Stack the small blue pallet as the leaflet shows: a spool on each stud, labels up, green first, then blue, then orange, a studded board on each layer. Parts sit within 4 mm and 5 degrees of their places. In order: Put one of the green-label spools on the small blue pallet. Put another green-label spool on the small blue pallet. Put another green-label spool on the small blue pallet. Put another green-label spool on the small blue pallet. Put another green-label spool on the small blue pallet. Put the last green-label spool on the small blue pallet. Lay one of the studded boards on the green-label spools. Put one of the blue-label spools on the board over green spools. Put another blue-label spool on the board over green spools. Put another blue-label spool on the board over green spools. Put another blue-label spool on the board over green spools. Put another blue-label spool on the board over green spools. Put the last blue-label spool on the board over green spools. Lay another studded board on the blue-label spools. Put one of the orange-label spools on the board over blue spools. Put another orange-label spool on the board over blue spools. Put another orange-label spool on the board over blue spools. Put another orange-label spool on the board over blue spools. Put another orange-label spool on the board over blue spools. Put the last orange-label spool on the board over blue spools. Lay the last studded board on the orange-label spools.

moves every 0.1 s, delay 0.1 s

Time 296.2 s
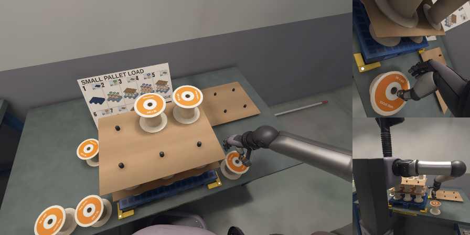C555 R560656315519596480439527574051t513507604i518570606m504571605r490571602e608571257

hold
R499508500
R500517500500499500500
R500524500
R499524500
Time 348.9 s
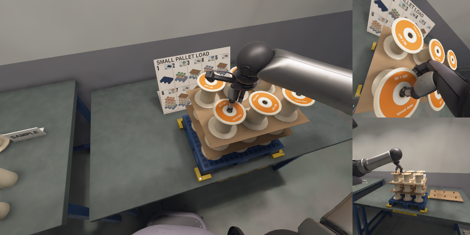C555 R545600331494594467534533588021t513514605i518550605m503545605r489543602e596549273

R501499504t499494499i500509500m500512500r500508500
R500498503t499488499i500517500m500521500r500523500
R500495502t499487499i500516500m500517500
R499489500t500490499m500513500r500515500
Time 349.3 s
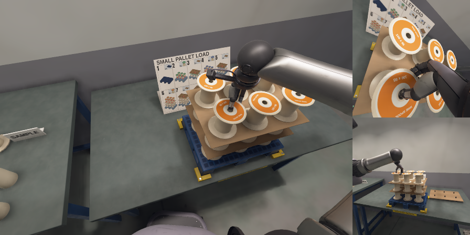C555 R545600332494594467534533588039t513507604i518560605m503558605r489553602e596550274

R499483499r500508500
R498477499
R498475499t499501500r500503500
R498481499t500507501
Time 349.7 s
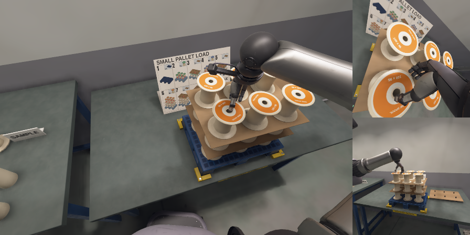C555 R545596332494594467534533588060t513498604i518570605m503570605r489569602e595548273

Rt500509501
hold
Rt500504500
Rt500502500
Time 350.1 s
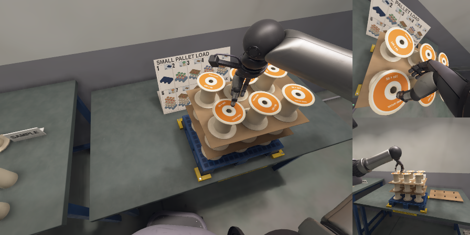C555 R545591332494594467534533588053t512505604i518570605m503571605r489571602e595546273

R499498499t500497500i499505500m500505500r500505500
R499493499t500488500i499513500m500513500r500513500
R499486499t500481498i500518499m500520499r500517499
R499479500i500515498r500513499
R498474500r500509499e496494501
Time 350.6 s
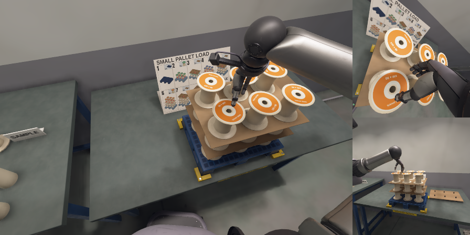C555 R545589332494594467534533588075t512496604i517583605m503583606r489583602e594546273

R498476499
R499481499
R499489499
hold
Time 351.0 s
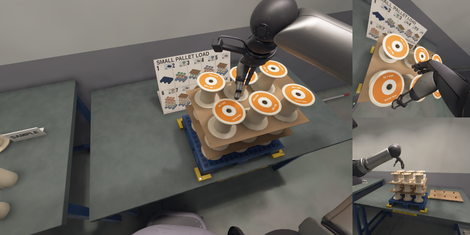C555 R545580332494594467534533588081t512488602i518591603m503591604r489592601e593543273

hold
hold
hold
B500497502
B501491506
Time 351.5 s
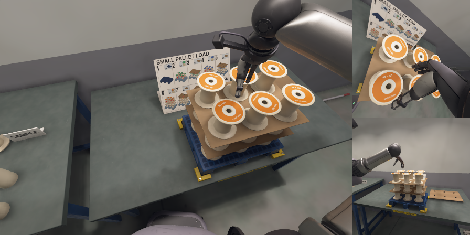C555 R545579332494594467534533588081t512487602i518591603m503591604r489592601e593543273

B501485511
B501478515
B502472519
B503467522
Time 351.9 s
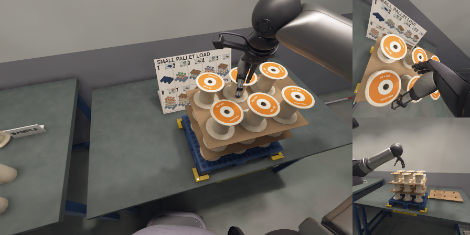C555 R545579332494594467534533588081t512487602i518591603m503591604r489592601e594543273

B503462526
B504456530
B505451534
B505447537
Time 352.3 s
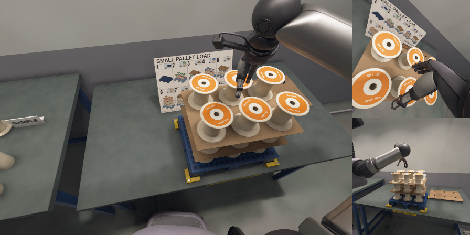C555 R545579332494594467534533588081t512487602i518591603m503591604r489592601e594543273

B505443540
B506439542
B506436544
B507434546
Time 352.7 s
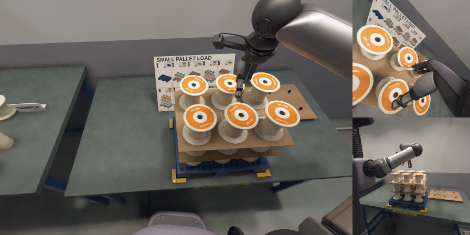C555 R545579332494594467534533588081t512487602i518591603m503591604r489592601e593543273

B507432547
B507430548
B507428549
B508428550
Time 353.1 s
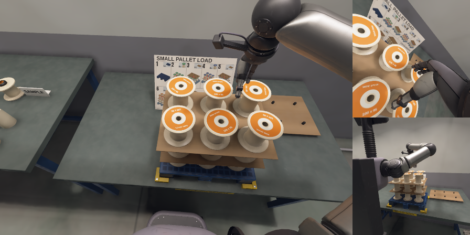C555 R545579332494594467534533588081t512487602i518591603m503591604r489592601e593543273

B508428550
B508429549
B507430549
B507432548
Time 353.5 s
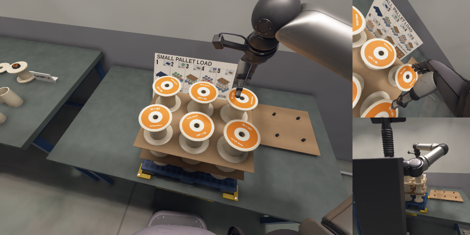C555 R545579332494594467534533588081t512487602i518591603m503591604r489592601e593543273

B507434546
B507437543
B506440541
B505443539
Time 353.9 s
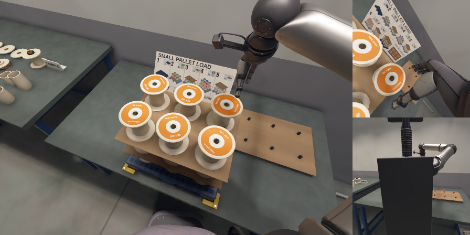C555 R545579332494594467534533588081t512487602i518591603m503591604r489592601e593543273

R498499500 B505447537
B504452533
B503457530
B503462526
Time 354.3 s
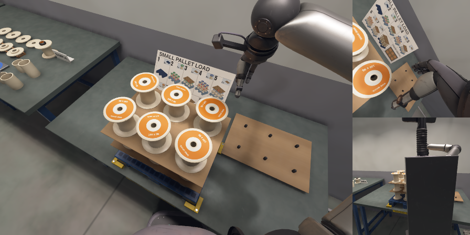C555 R545579332494594467534533588081t512487602i518591603m503591604r489592601e592543273

B503468522
B502474518
B501480515
B501486510
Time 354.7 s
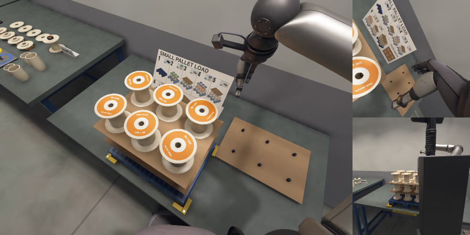C555 R545579332494594467534533588081t512487602i518591603m503591604r489592601e592543273

B501492505
hold
hold
hold
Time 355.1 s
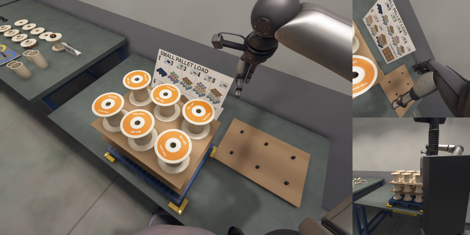C555 R545579332494594467534533588081t512487602i518591603m503591604r489592601e592543273

hold
hold
hold
hold
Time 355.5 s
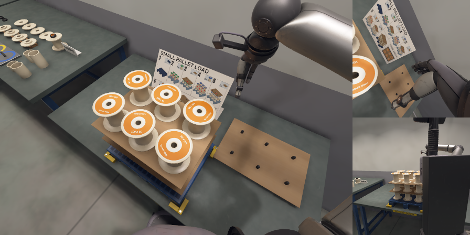C555 R545579332494594467534533588081t512487602i518591603m503591604r489592601e593543273

hold
R505505500
R512512501
R522521503501501501500
R530529504502502501500
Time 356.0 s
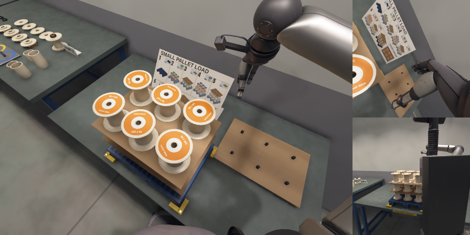C555 R547581333494594467534533588081t512487602i518591603m503591604r489592601e594544272

R537536505502502501500
R541541505502502501500
R543543506502502501500
R544544506503503501500
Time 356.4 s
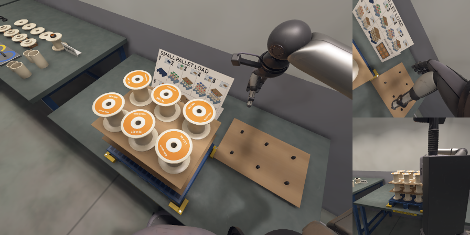C555 R559593335492595469535532588081t512487602i518591603m503591604r489592601e600551267

R544545506503503501500e514527483
R543545505503503501500
R543546505503503501500
R542546505504503501500
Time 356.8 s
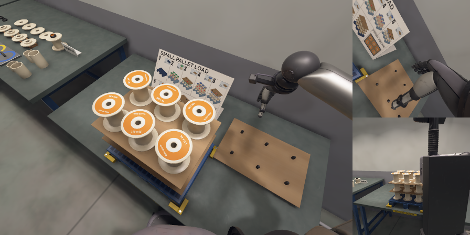C555 R575610337489596472538530588081t512487602i518591603m503592604r489592601e606560261

R542547505504503501500
R541547505504503501500
R540548505503503501500
R540549505503503501500
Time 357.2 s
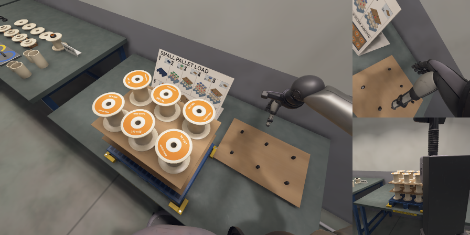C555 R589625339487596476540527588081t512487602i518591603m503592604r489592601e608566257

R538549505503503501500
R536550504503502501500
R534552504503502501500
R531552504503502501500
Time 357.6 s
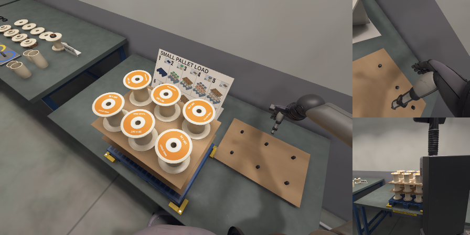C555 R605645342484597480543525587081t512487602i518591603m503592604r489592601e607570260

R524549503503502501500e492524516
R516543502e491522515
R509533501502501500500e492518513
R504523501e493512511
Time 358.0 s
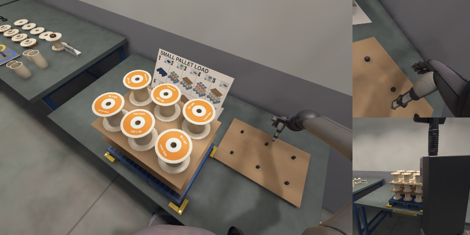C555 R614663343482597483544523587081t512487602i518591603m503592604r489592601e604577265

R500513500e496507506
Re499505502
hold
hold
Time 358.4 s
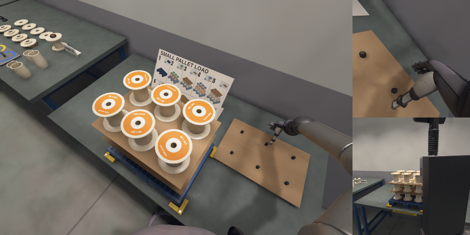C555 R616670343482597484544522587081t512487602i518591603m503592604r489592601e602580268

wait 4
R499498500
hold
hold
hold
R499505499
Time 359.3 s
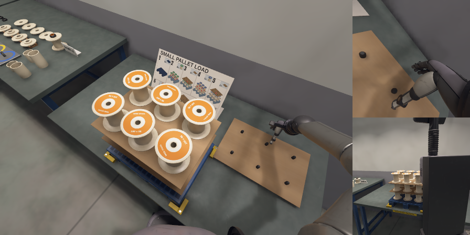C555 R616669343482597484544522587081t512487602i518591603m503592604r489592601e602580268

R499511499
R499518499
R499521499
R499521500
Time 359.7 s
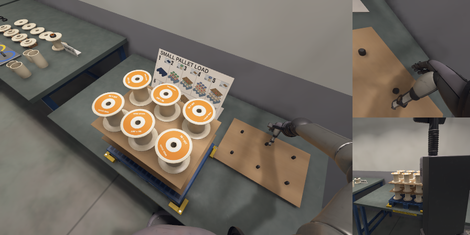C555 R616674343482597484544522587081t512487602i518591603m503592604r489592601e601582269

R499519500
R499514500
R499509499
R500504499
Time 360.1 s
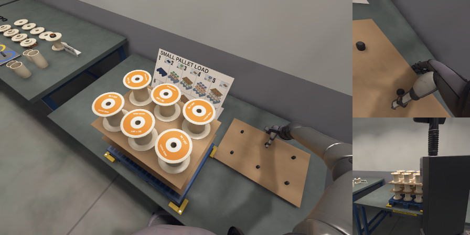C555 R616680343482597484544522587081t512487602i518591603m503592604r489592601e599587272

hold
R499500500
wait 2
R499498499
R498497499
